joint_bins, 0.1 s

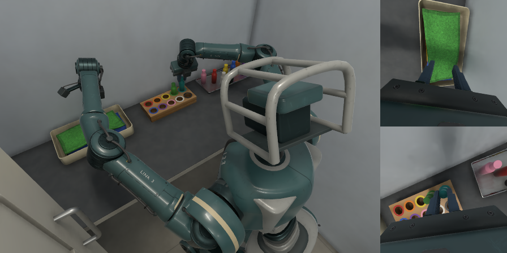R joints 108 38 -96 84 -97 88 -111, 589 -232 104, 35 -15 -92, -40 -92 -1, 18. L joints 114 14 -106 44 -80 91 95, 647 189 154, 23 14 -96, 91 -39 16, 44. Torso joints 245. Base. Camera -73 391 781, 47 -47 -75, -72 -69 -2

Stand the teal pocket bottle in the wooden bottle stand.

127 128 128 128 127 127 128 28 128 128 128 128 128 128 128 102 128 128 128 128
